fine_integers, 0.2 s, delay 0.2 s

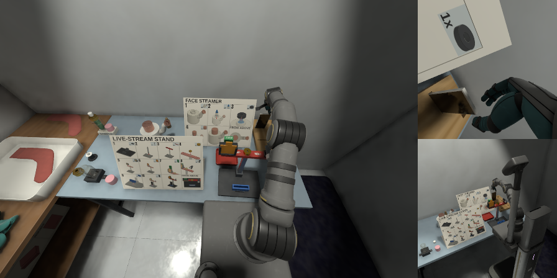R 685 -173 993, 0 -39 -92, 100 -1 0, 30, tips 13 18 105, 20 60 106, 6 61 105. Base. Head 2 52. Camera 15 161 1543, 62 2 -78, 4 -100 0
68513,-17316,99254,20108,19950,-4007,3040,1288,1756,10474,2000,6027,10573,580,6085,10496,0,0,0,394,9000

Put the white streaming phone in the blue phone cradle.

68507,-17326,99263,20115,19962,-4040,3095,1306,1767,10477,2002,6021,10575,578,6091,10493,1622,101,18,370,8970
